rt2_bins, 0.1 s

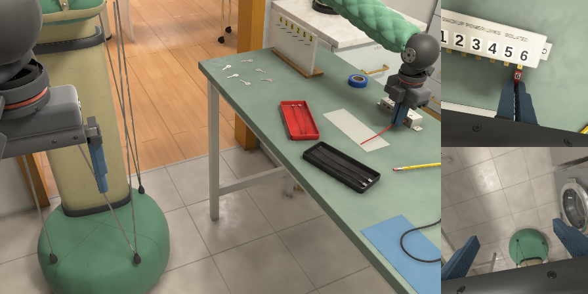R 840 2 332, 0 0 -100, 0 -100 0, 110. L 505 859 27, -1 0 -100, 100 8 -1, 4. Camera 1226 73 660, -75 27 -61, 34 94 0

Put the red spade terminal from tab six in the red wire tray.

0 128 128 128 128 128 128 0 128 125 129 128 128 128 255
